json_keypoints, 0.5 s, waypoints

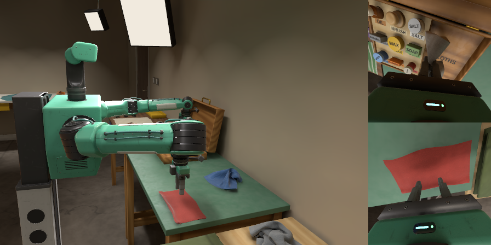R 470 -153 77, 0 0 -100, 3 -100 0, 44. L 682 496 154, -3 21 -98, 17 -96 -21, 7. Base. Camera 150 -1209 648, 29 93 -24, 96 -29 3
{"right": {"points": [469.8, -152.7, 197.3, 468.9, -121.1, 77.1, 470.9, -185.3, 77.4]}, "left": {"points": [685.1, 471.0, 270.9, 684.0, 483.1, 150.8, 679.5, 509.0, 156.4]}, "base": [0.0, 0.0, 0.000]}

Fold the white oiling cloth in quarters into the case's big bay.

{"right": {"points": [469.7, -152.6, 197.3, 468.8, -121.0, 77.2, 470.8, -185.2, 77.4]}, "left": {"points": [688.7, 454.0, 282.9, 690.9, 454.7, 162.2, 680.8, 477.7, 164.8]}, "base": [0.1, 0.0, 0.000]}
